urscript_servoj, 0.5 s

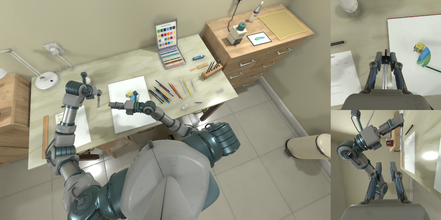R joints 12 2 -33 114 -133 39 57, 460 127 202, 51 86 -2, -1 -1 -100, 22. L joints 58 33 -46 92 -131 88 23, 622 197 152, 40 -11 -91, -29 -96 -1, 21. Torso joints 332. Base. Camera 71 -23 860, 32 -16 -93, -45 -89 0
servoj([0.2083, 0.0322, -0.5697, 1.9958, -2.3235, 0.6723, 0.9924]) # right
rq_move(195) # right
servoj([1.0151, 0.5811, -0.8096, 1.6089, -2.2833, 1.5397, 0.4040]) # left
rq_move(200) # left
set_torso([0.332])
set_base([0.000, 0.000, 0.0000])

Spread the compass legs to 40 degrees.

servoj([0.2498, -0.0208, -0.5844, 1.9195, -2.3435, 0.6601, 0.9843]) # right
servoj([1.0630, 0.6378, -0.7423, 1.8125, -2.1025, 1.6903, 0.3109]) # left
rq_move(255) # left
